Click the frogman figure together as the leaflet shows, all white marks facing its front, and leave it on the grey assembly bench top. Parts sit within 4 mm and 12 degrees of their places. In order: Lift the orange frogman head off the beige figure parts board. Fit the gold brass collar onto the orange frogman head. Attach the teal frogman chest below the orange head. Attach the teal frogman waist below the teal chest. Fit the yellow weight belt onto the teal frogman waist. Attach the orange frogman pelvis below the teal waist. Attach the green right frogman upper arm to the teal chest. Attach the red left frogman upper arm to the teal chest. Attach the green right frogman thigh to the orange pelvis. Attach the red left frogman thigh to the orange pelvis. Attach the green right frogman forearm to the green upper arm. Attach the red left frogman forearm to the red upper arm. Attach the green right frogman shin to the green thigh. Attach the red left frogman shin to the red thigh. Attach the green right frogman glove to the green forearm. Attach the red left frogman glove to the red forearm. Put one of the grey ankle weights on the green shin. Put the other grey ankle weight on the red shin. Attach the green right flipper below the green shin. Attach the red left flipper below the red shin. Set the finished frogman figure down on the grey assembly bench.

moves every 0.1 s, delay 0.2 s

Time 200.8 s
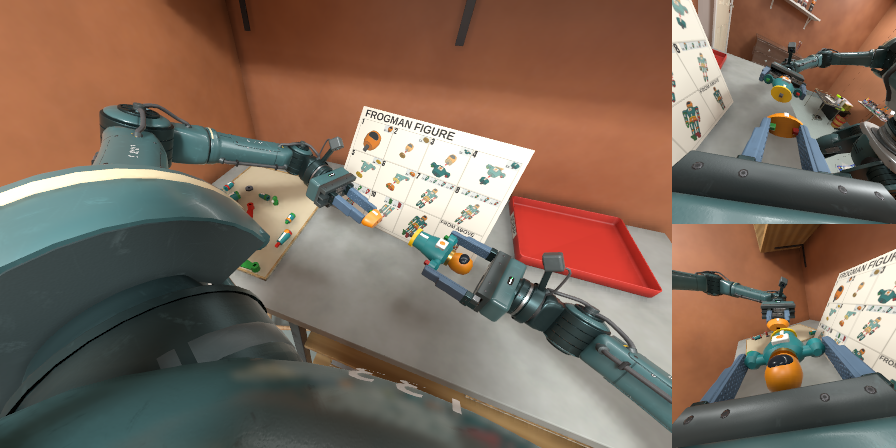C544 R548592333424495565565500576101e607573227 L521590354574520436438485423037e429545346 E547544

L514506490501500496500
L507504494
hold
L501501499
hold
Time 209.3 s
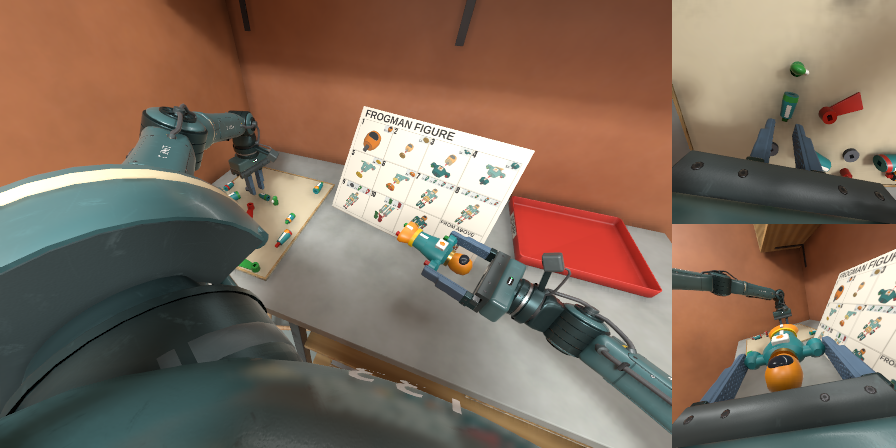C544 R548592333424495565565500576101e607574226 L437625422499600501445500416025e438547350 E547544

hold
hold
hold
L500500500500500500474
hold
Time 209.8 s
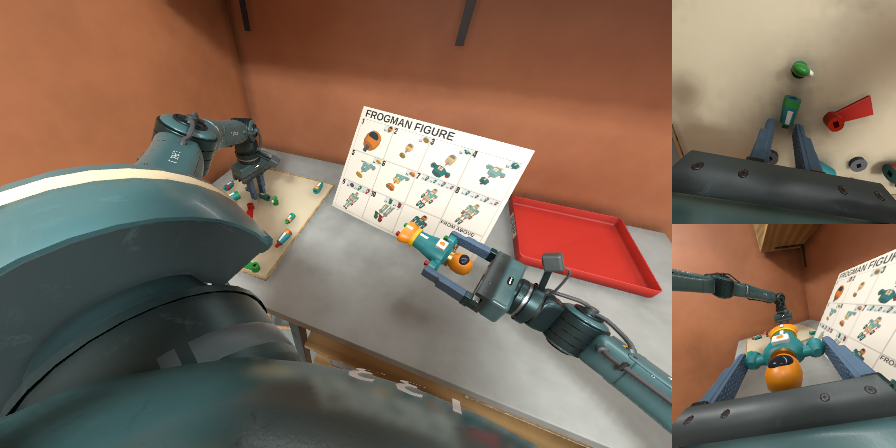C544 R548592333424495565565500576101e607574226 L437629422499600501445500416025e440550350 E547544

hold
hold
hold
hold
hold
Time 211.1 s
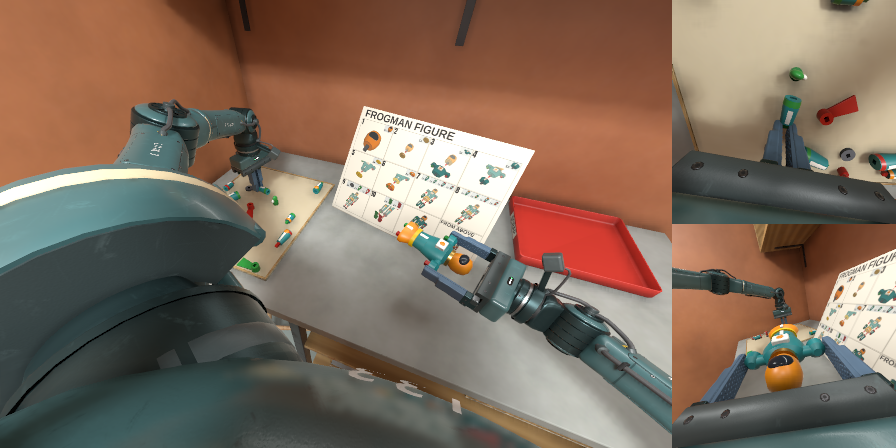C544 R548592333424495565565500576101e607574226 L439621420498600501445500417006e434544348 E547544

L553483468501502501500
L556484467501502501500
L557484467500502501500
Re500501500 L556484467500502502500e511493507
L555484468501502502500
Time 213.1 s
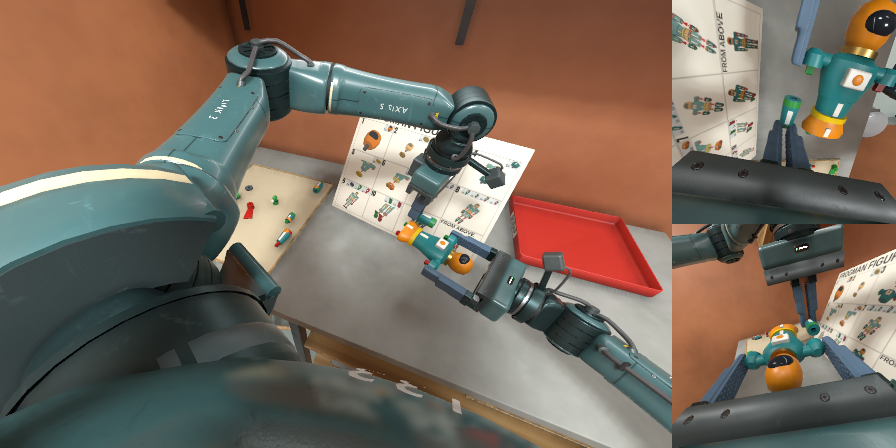C544 R548592333424495565565500576101e607574226 L542590355488599511435501424006e476527354 E547544

hold
hold
hold
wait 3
L499501497500500499500
L499501495500500498500
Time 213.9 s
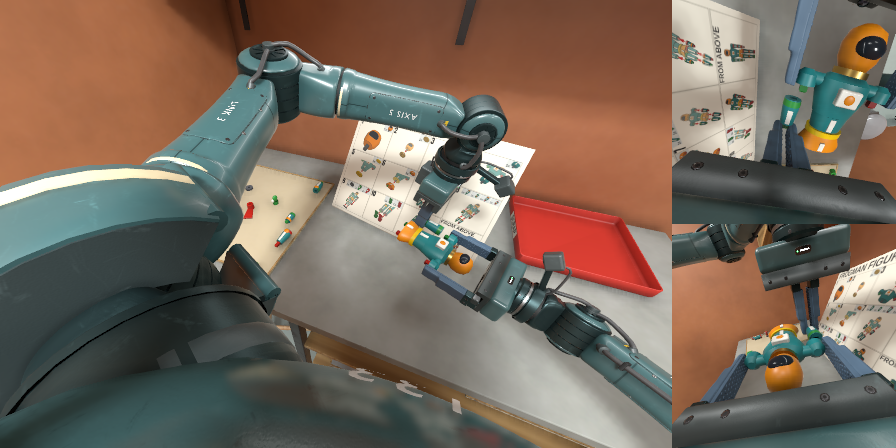C544 R548592333424495565565500576101e607573226 L545592352488599511435501424006e478528354 E547544

L500501494500500498500
L500500495
L501500496
L502500497
L502500497
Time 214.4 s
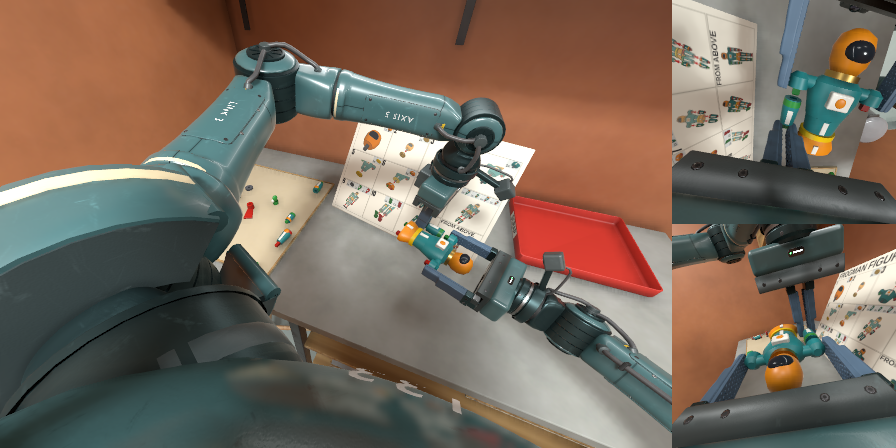C544 R548592333424495565565500576101e607573226 L545592349490599511435502424006e477528354 E547544

L503500497
L504500497
L504501496
hold
hold
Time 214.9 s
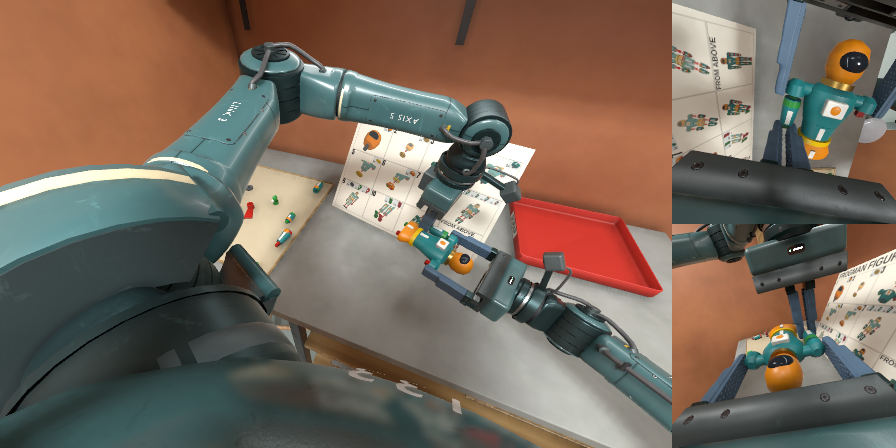C544 R548592333424495565565500576101e607573226 L547592348490599511435502424006e479528354 E547544

hold
R498499502 L503500498
R496499503500499500500 L505500496499500499500
R494499504500497500500 L506500494
R491498505500496500500 L507500492498500498500
R489498506500496500500 L507500492498501497500
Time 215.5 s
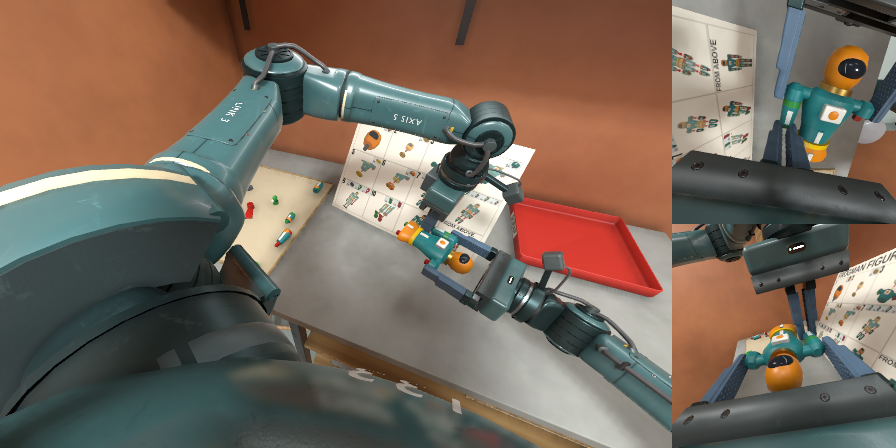C544 R548592334424495565565500576101e607574227 L548593348490599511436502423006e480528354 E547544

R488497506 L508499490497501497500
R487497505501496501500
R488497505 L507499489
R490497503500497501500 L505499491
R493497501500499500500 L504499493498502498500
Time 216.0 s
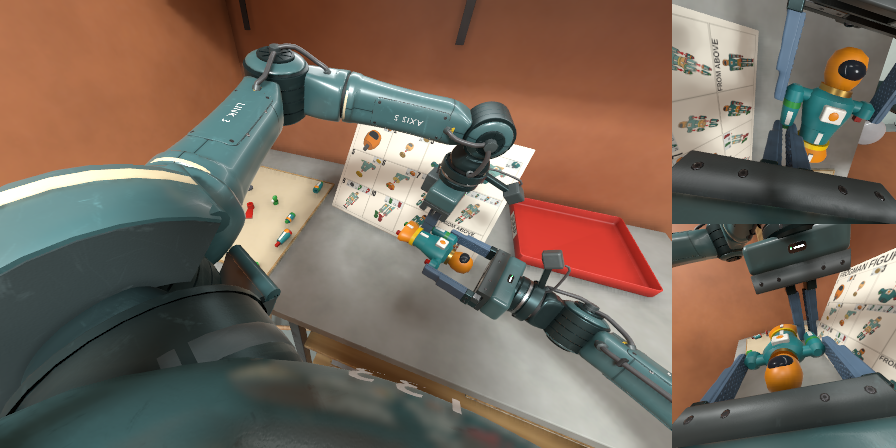C544 R548592334423495564564500577101e607573227 L548593348490599512436503423006e480528354 E547544

R496498500500500500500e500497501 L502498496499501499500
R498498499500501501500e501497500 L500499498
R499499500e500500500 L498499500499500500500
R500500500e500501499 L498500501500500500500
hold
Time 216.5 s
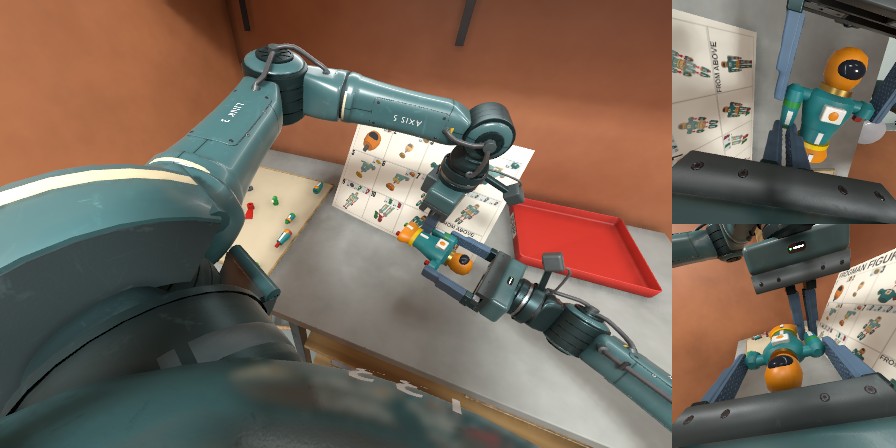C544 R548592333424495565565501576101e607573227 L548593347490599511435502424006e480528354 E547544

hold
L499500501500500500510
L499500501500500500506
hold
hold
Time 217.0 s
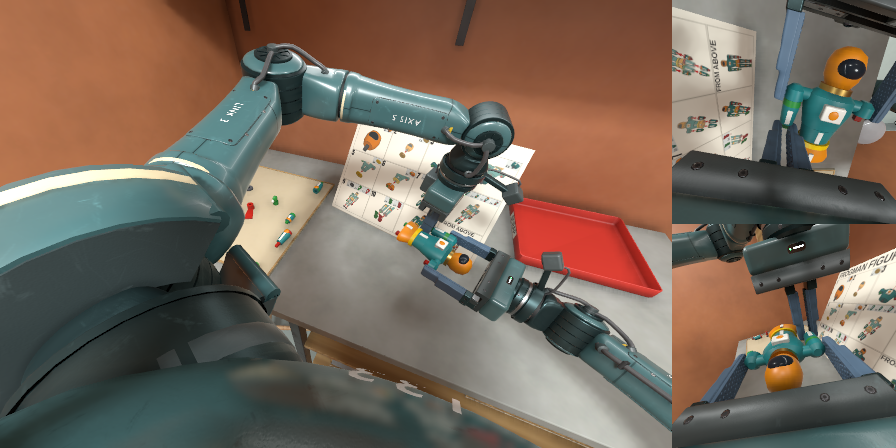C544 R548592333424495565565501576101e607573227 L547593347490599511435502424013e480528354 E547544

hold
L500496500
L500492501
L499484502500499500500
L496478504501497500500
L488481509502488498500
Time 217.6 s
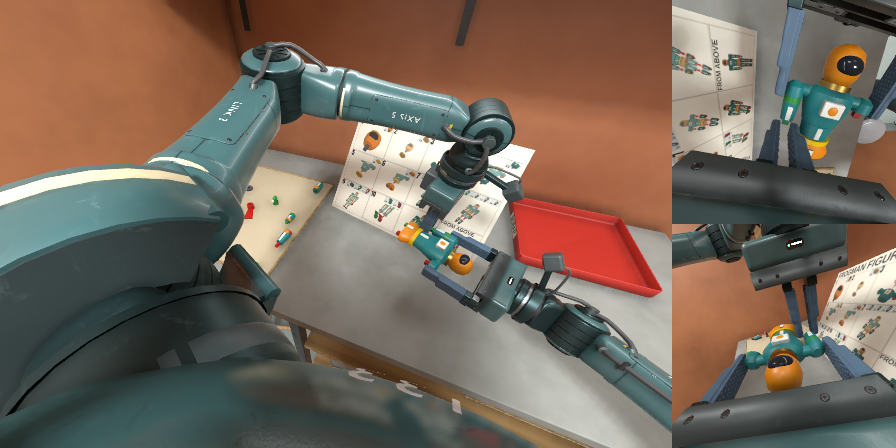C544 R548592333424495565565501576101e607573227 L547591348490599511435502424012e479528354 E547544

L479489514503478496500
L468498520505467494500
R500499500500500499500 L461505524506459492500
L457508526507455491500
L457509526506454491500
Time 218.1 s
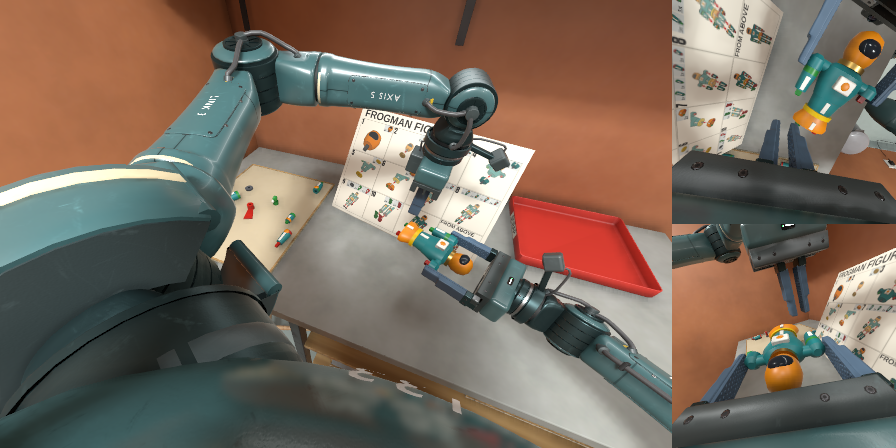C544 R548592333424495565565501576101e607573227 L539584354492599513462509408012e469526355 E547544

L457509526505454491500e454509493
R500500500 L457509526505455490500e454507489
L457509527505455489500
L457509526505455489500
L457509526504455489500
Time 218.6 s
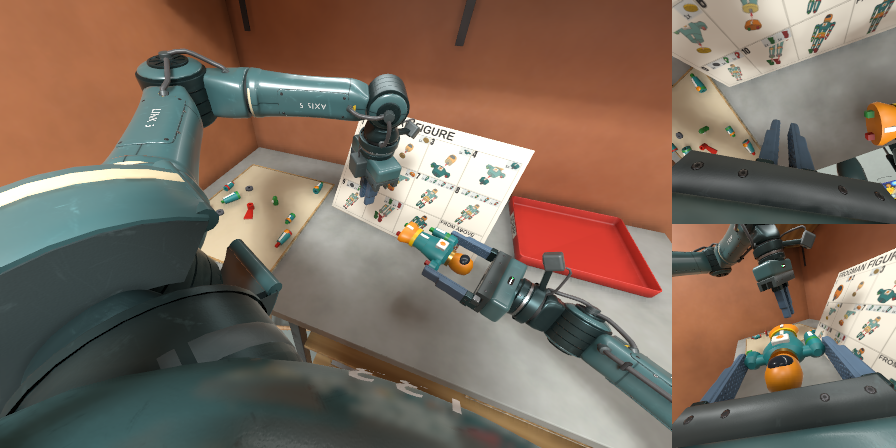C544 R548592333424496565565500576101e607573227 L515589368496598518545518413012e443530352 E547544

L457509526504455488500
L457508527503455487500
L457508527503455487500
L457509526502456487500
L457509527502455486500
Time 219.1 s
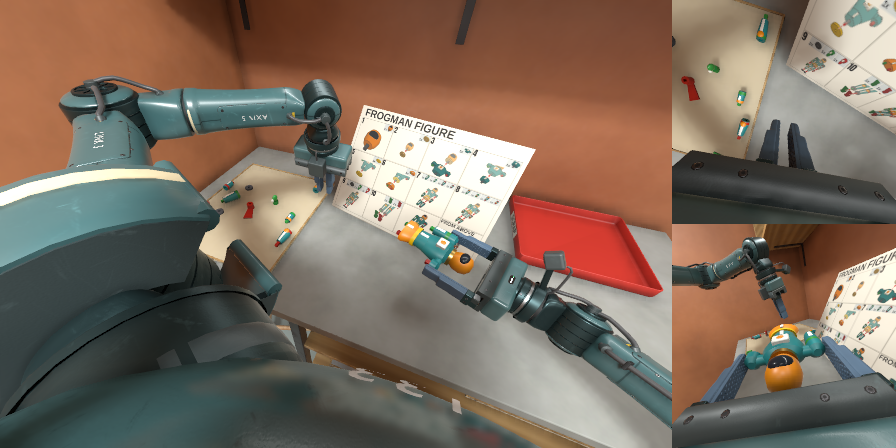C544 R548591333424496565565500576101e608572227 L494592380500597524595507469012e422537342 E547544

L457509527502455485500
L458508526501456485500
L457509526501456485500
L457508526501456484500e488506485
L456509527500456483500e490507487
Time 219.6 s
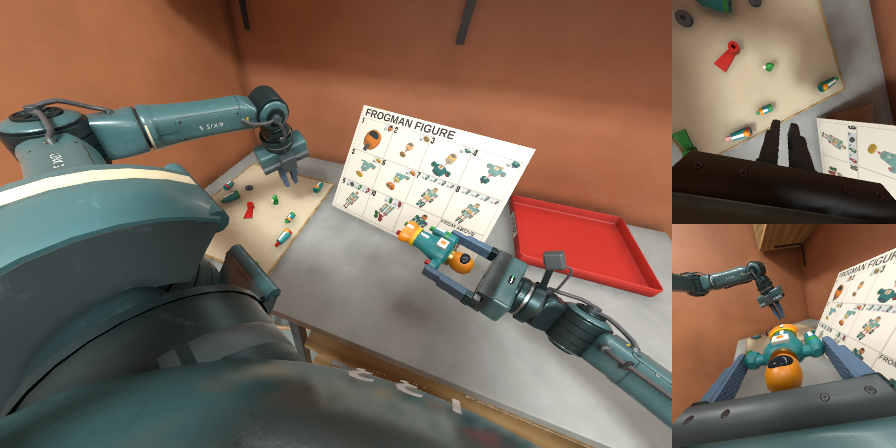C544 R548591333424496565565500576101e608572227 L469597396505596529581479555012e410541331 E547544

L456508527500456482500e493506491
L457509527499456483500e496504494
L458508526499457483500
L457508527499457481500
L456508526498457481500
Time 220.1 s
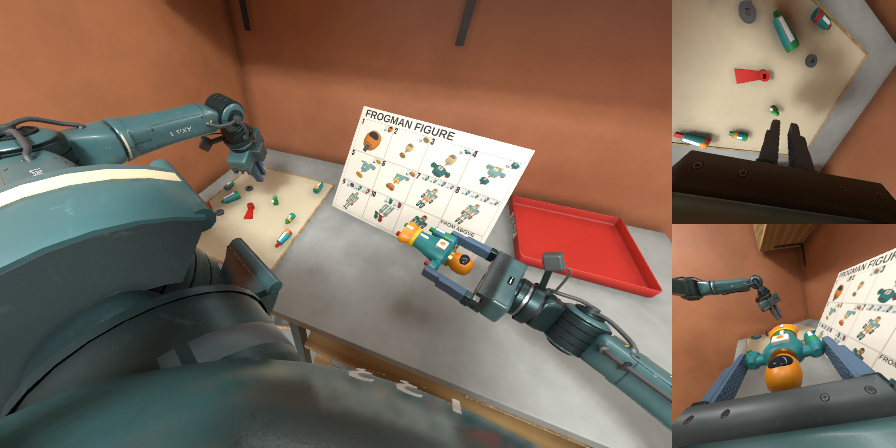C544 R548592333424496565565500576101e607573227 L446603410509594534507465593012e405544325 E547544

L457508526498458481500
L458508527497459481500
L460510525497461481500
L464511522497465483500
L473515516498474488500
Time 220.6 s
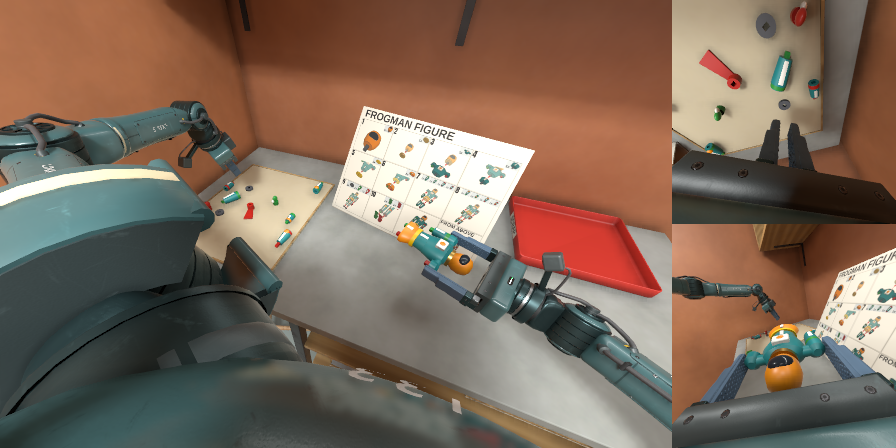C544 R548592333424496565565500576101e607573227 L423607424513591539429481568012e408543329 E547544

L484518511500484492500
L492516506
L496511502500498499500
L500506500500499500500
hold
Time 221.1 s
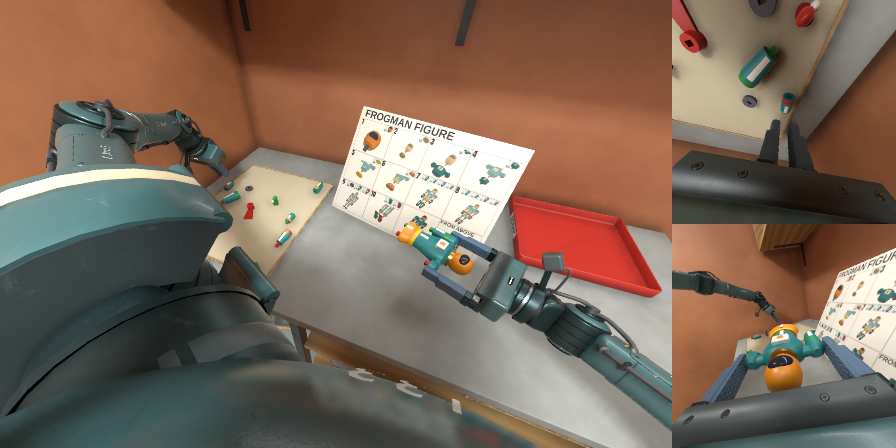C544 R548592333424496565565500576101e607573226 L410616431515589542406500534012e418541339 E547544

hold
hold
L500500500
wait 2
L501503500500501500522
L501506500
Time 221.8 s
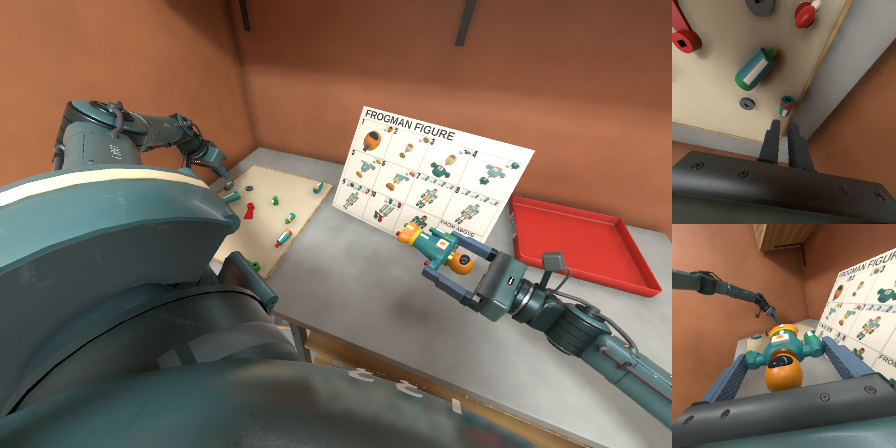C544 R548592333424496565565500576101e607573227 L410617431515589543406500533012e419541340 E547544

L501512500e507507504
L501516500e508510505
L500517500e508512505
L500516500
L500512500
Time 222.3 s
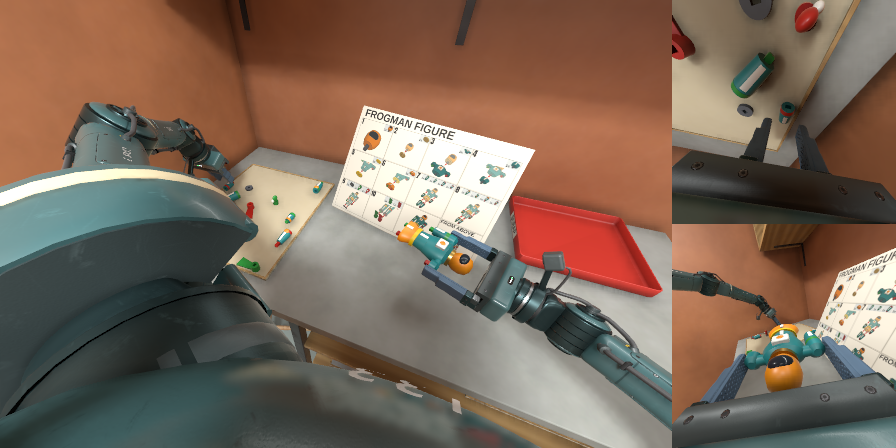C544 R548592333424496565565500576101e607573227 L410620431515589542406500534034e422543341 E547544

L501507500
L500503500
hold
hold
L500500500500500500465
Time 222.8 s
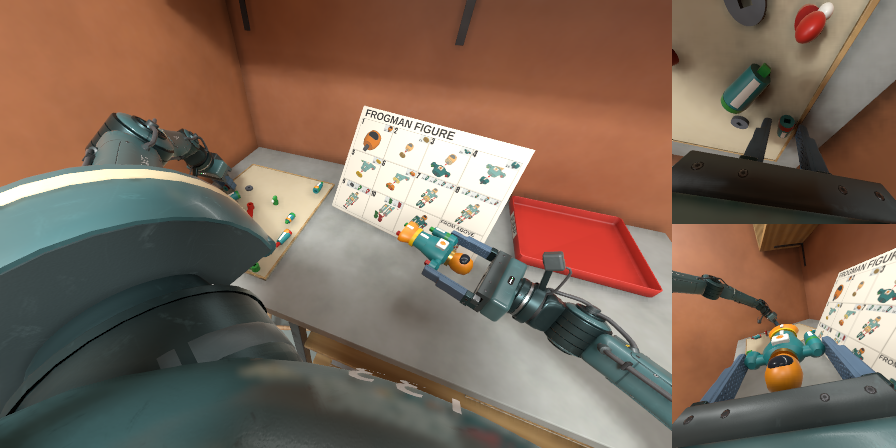C544 R548592333424496565565500576101e607573227 L410627431515589543406500534034e425547343 E547544

hold
hold
hold
hold
hold
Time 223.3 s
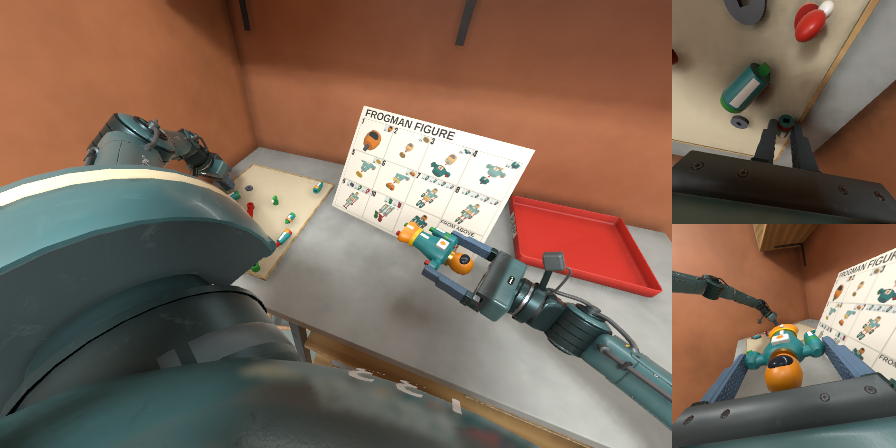C544 R548592333424496565565500576101e607573227 L410627431515589543406500534019e425547343 E547544

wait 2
L500495499
L500490498500502500500
L503481493499507501500
L508476486497514503500
L514476476495524505500
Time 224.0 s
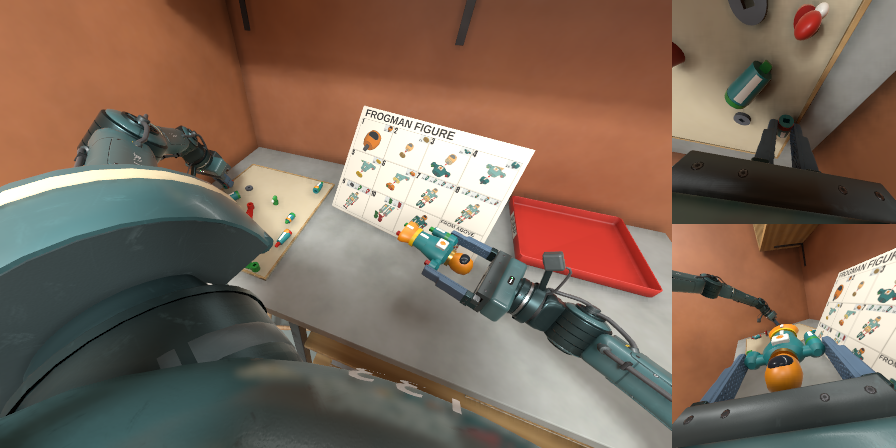C544 R548592333424496565565500576101e607573227 L410625431515589542406500535019e423546342 E547544

L519481466494534506500
L523488459494540505500
L525495456494542504500
L528502453495542501500
L529507451496543499500
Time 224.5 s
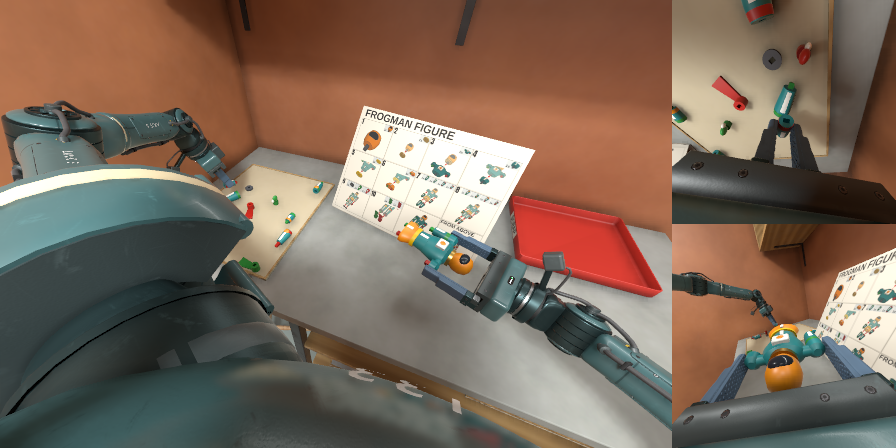C544 R548592333424496565565500576101e607573227 L420614415525594523439497579019e410540332 E547544

L530508450497543496500
L529509450497542494500
L528509451498541492500
L526510455499538491500e496504494
L520513465499529493500
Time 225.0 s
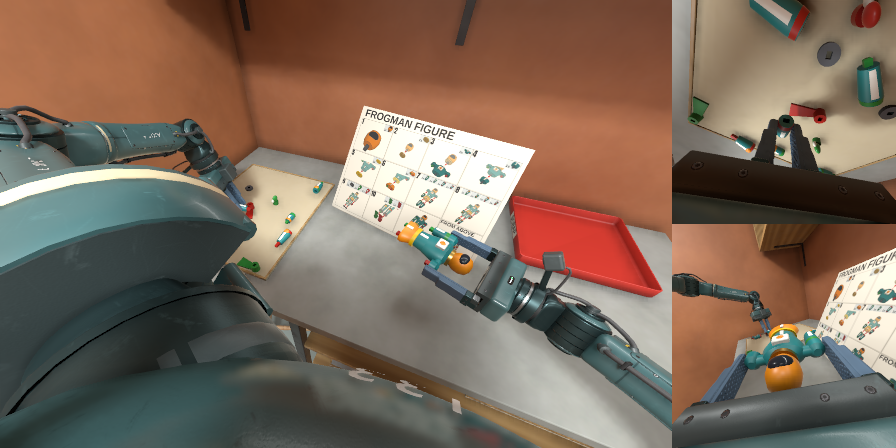C544 R548592333424496565565500576101e607573227 L436617390536593493512502599019e404539325 E547544

L513516477499518495500
L507517489499509497500
L502516496
L499510500
hold
